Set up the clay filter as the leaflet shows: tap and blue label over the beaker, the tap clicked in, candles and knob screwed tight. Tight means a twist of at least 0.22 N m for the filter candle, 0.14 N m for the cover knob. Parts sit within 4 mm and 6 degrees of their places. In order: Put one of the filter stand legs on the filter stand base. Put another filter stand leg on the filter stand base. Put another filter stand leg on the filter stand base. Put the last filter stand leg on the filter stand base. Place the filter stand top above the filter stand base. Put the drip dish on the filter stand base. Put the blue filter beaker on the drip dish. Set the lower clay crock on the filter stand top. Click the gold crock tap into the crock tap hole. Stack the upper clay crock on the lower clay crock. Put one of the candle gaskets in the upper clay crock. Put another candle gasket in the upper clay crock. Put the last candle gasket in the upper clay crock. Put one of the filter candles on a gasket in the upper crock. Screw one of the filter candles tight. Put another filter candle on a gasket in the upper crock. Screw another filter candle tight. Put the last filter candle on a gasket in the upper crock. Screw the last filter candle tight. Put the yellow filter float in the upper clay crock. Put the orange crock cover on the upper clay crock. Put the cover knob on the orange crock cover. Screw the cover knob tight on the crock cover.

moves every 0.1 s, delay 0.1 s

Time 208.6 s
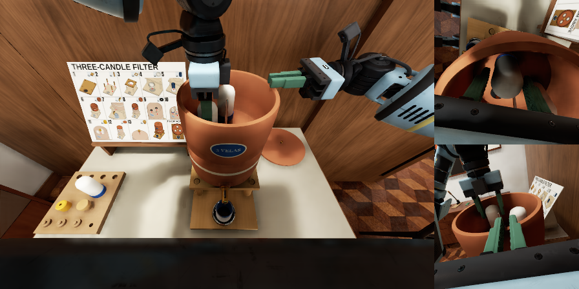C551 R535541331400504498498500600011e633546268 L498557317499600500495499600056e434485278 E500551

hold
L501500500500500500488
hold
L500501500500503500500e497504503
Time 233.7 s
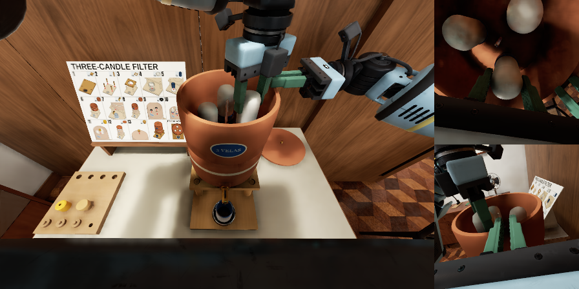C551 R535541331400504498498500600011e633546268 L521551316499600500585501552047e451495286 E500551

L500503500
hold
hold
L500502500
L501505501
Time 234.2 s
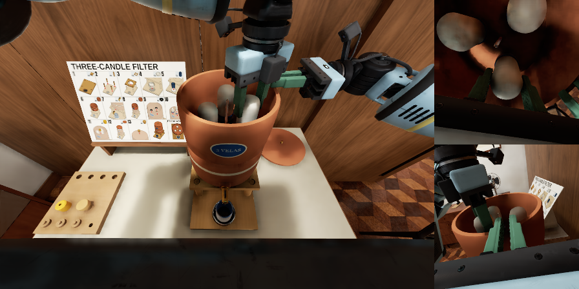C551 R535541331400504498498500600011e633546268 L522553316499600500585501552047e451496287 E500551

L501507501
L500507500
L500507500
L500505500
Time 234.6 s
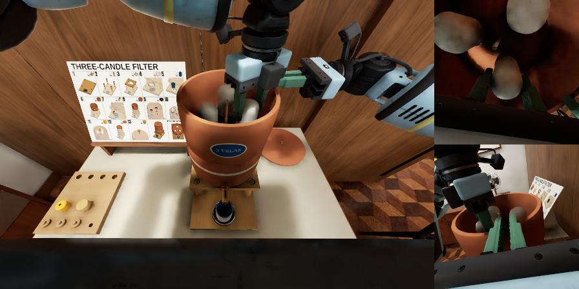C551 R535541331400504498498500600011e633546268 L522556316499600500586501552047e451497288 E500551

hold
hold
L501501500500508500507
L501501500500518500500
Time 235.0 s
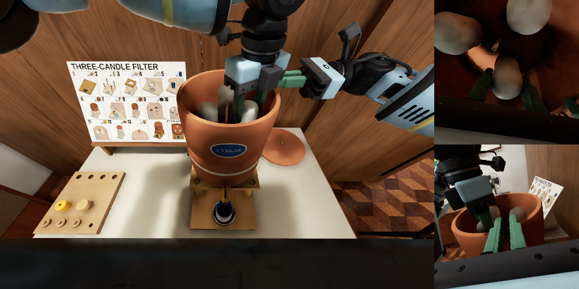C551 R535541331400504498498500600011e633546268 L522557317499600500586501551047e451498288 E500551

L501501500500532500500e499506504
L501501500499544500500
L501501500499549500500e497512507
L501500500499551500500
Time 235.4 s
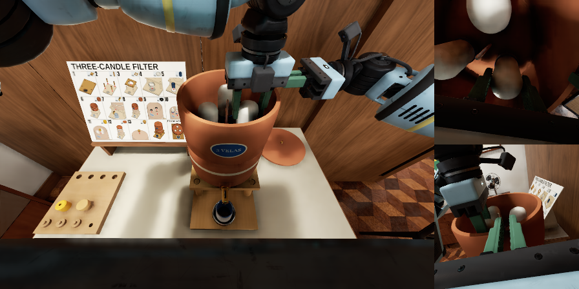C551 R535541331400504498498500600011e633546268 L522557317499600500600501499048e450501290 E500551

L501500500499551500500e499511506
L501500500499550500500
L501500500500550500500e499510505
L501500500500550500500
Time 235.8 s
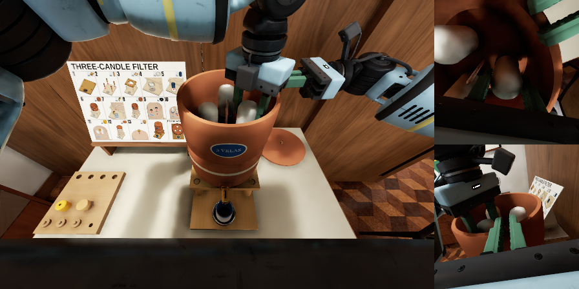C551 R535541331400504498498500600011e633546268 L522557317498600500564501423048e450507293 E500551

L500500500499550500500e499509504
L500500499499551500500
L500500499499551500500e499509504
L500500500499550500500
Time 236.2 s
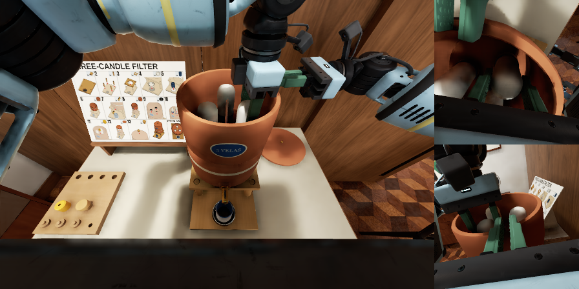C551 R535541331400504498498500600011e633546268 L522557316498600501502501400048e449510294 E500551

L500500499499550500500e499508503
L500500499499550500500
L500500500499550500500e501508503
L500500500499550500500
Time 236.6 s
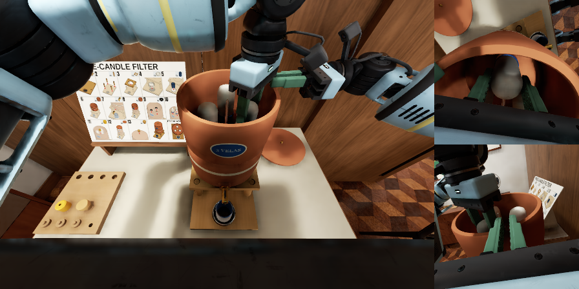C551 R535541331400504498498500600011e633546268 L522557316499600501432500427048e449514296 E500551

L500500500499550500500e499507502
L500500500499550500500
L500500500499550500500
L500500500500550500500e501506502
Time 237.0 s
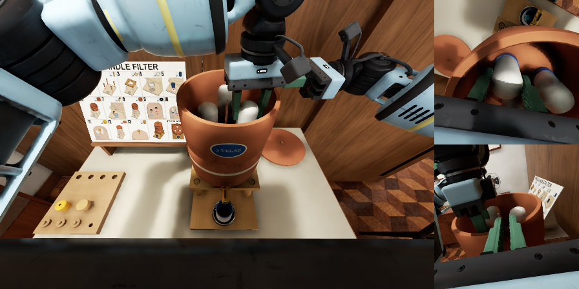C551 R535541331400504498498500600011e633546268 L522557316499600500400499504048e449518298 E500551

L500500500500550500500
L500500501500550500500e500503501
L500500501499550500500
L500501501500546500510
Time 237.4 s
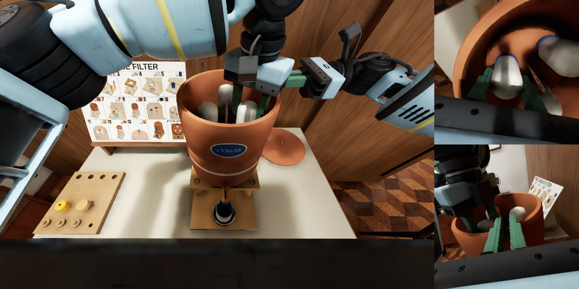C551 R535541331400504498498500600011e633546268 L522557316499600500424499565048e449519298 E500551

L500501501500528500507
L500501500500505500500
L500500500500478500500
L500500501500456500500e498492498
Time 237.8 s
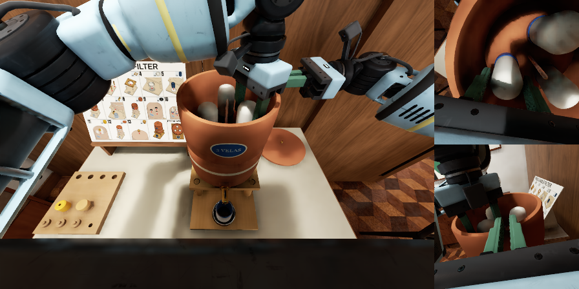C551 R535541331400504498498500600011e633546268 L522557316499600500445499583055e450521299 E500551

L500500501500447500500
L500500500500445500500
L500500500500445500500e499492497
L500500501500446500500
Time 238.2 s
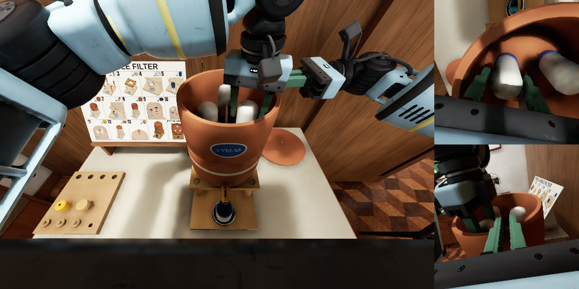C551 R535541331400504498498500600011e633546268 L521557316499600500402499518055e449519298 E500551

L500500501500446500500
L500500500500446500500e499491497
L500500500500446500500
L500500500500445500500
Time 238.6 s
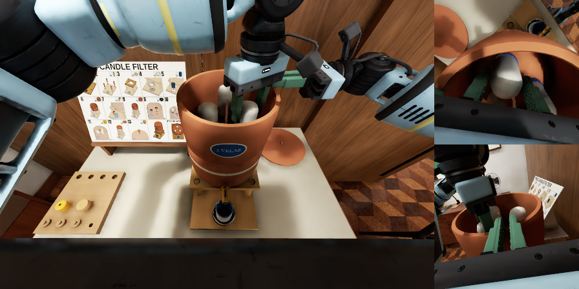C551 R535541331400504498498500600011e633546268 L521557317499600500427499432055e449514297 E500551

L500501501500445500500e500492497
L500500501500446500500
L500500500500446500500e500490496
L501500500500446500500
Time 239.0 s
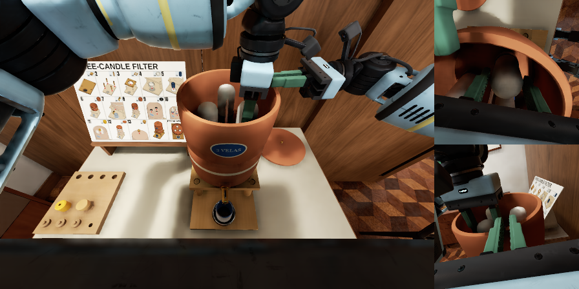C551 R535541331400504498498500600011e633546268 L521557316499600500491500400055e449512295 E500551

L500500500500446500500e501488495
L500500501500445500500
L500500501500445500500
L500501500500446500500e502488494
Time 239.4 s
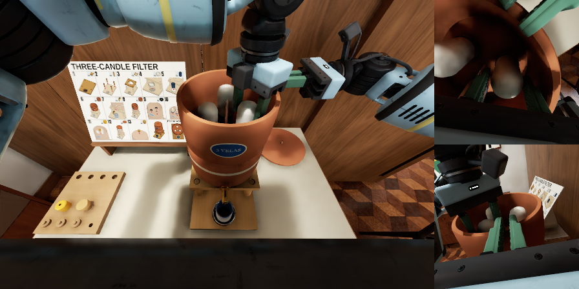C551 R535541331400504498498500600011e633546268 L521557317499600500568501427055e449507293 E500551

L500500500500446500500
L500499500500446500500
L500500501500446500500e503488493
L500500501501445500500
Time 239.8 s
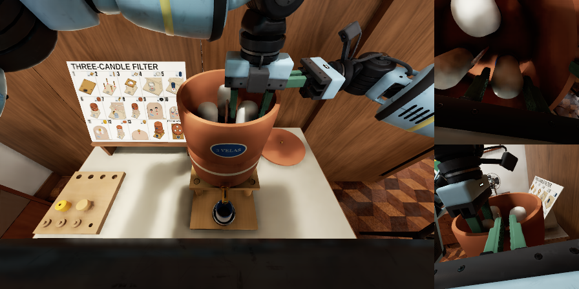C551 R535541331400504498498500600011e633546268 L521557316499600500600501501055e449502291 E500551

L500500501501445500500
L500500500500446500500e505488492
L500500501500446500500
L501500501500446500500e507486489
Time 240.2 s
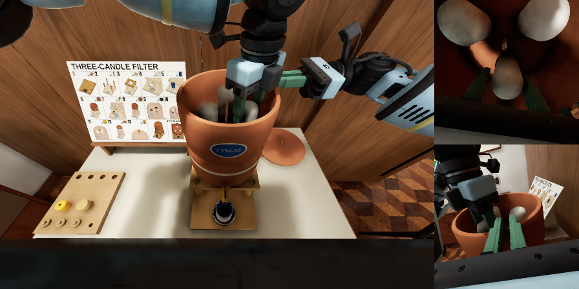C551 R535541331400504498498500600011e633546268 L521557317499600500558501582055e452495286 E500551

L500500500500446500500
L500500500501449500500
L500501500500469500500
L500500501500490500500
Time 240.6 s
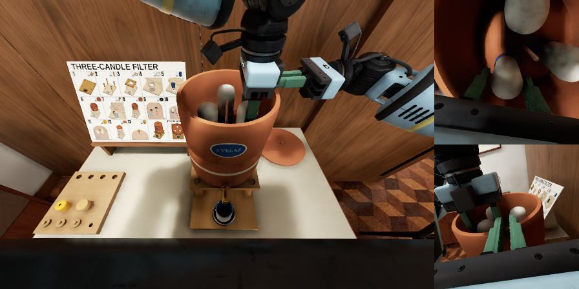C551 R535541331400504498498500600011e633546268 L521557316498600500495500600055e454491283 E500551

hold
L500500501500500500500
L500500500500500500489
hold
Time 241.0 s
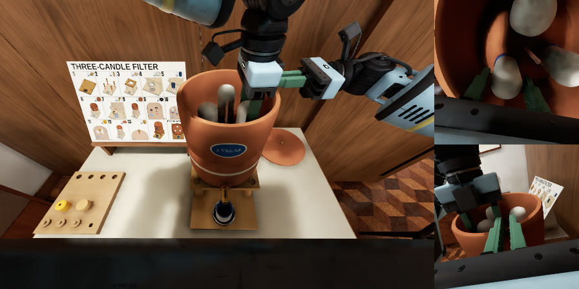C551 R535541331400504498498500600011e633546268 L521557317499600500491500600053e454491283 E500551

L500500500500505500500
L500501500500524500500e498503503
L500501499500543500500
L500500499499552500500
